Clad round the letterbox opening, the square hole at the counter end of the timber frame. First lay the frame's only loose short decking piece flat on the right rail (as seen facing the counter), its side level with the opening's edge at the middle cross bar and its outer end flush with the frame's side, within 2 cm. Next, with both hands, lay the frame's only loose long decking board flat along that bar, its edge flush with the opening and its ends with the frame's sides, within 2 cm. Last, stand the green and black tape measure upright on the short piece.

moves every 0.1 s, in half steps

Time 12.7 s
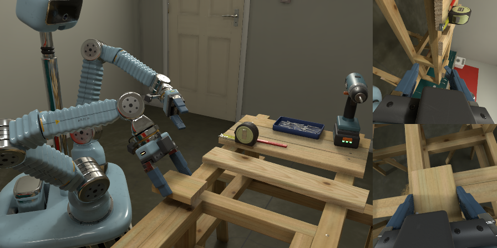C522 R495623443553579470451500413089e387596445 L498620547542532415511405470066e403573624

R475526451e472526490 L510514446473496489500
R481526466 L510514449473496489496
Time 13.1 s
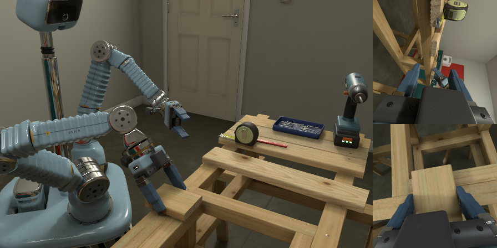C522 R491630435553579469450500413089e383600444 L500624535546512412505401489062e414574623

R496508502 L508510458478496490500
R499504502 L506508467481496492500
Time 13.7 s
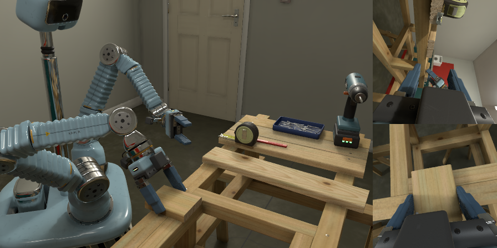C522 R491630435553579469450499413089e382600444 L502626529548500412500400500059e424577619

hold
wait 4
L499494502
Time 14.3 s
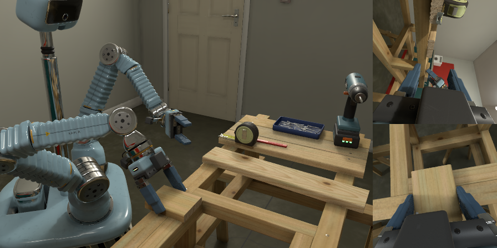C522 R491630435553579469450499413089e382600444 L502626529548500412500400500059e424577619

hold
hold
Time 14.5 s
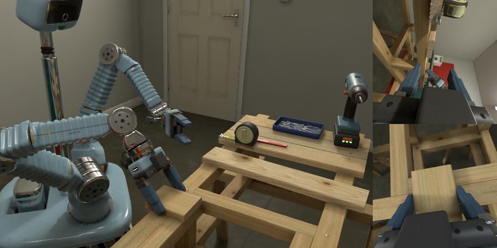C522 R491630435553579469450499413089e382600444 L502626529548500412500400500059e423576619

L497496500
hold
hold
R499496502500500500500
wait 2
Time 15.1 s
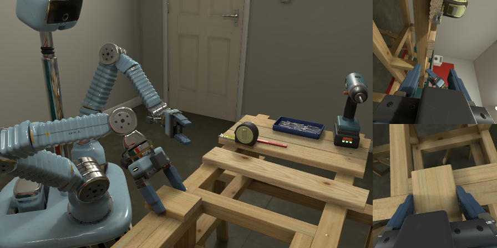C522 R491630435553579469450499413089e382600444 L501626529548500412500400500059e423576619

hold
R499496502500500500510
hold
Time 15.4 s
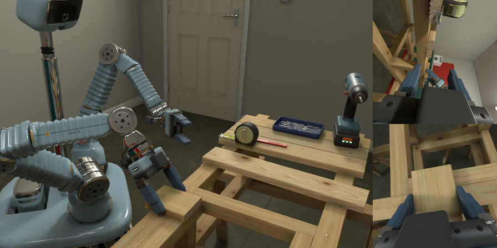C522 R491630435553579469450499413094e382600444 L502625529548500412500400500059e423576619

hold
hold
R497490500 L499498502
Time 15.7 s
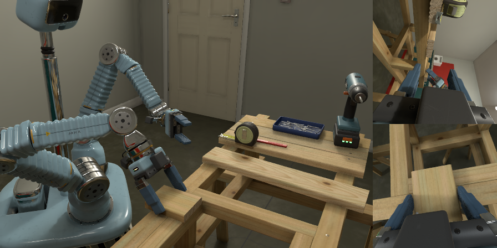C522 R491630435553579469450499413094e382600444 L502625529548500412500400500059e423576619

R499474502 L506498499500502500500
R503454503 L511500496500504500500
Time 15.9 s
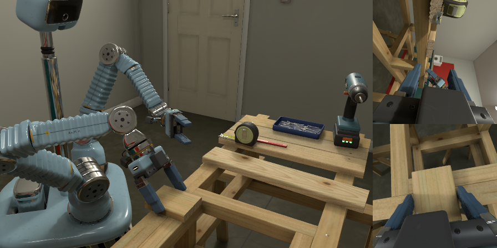C522 R491629435553579469450499413094e382600444 L502626529547500412500400500059e424577619

R513434506 L513502493500504500500
R534432509 L513502490500504500497
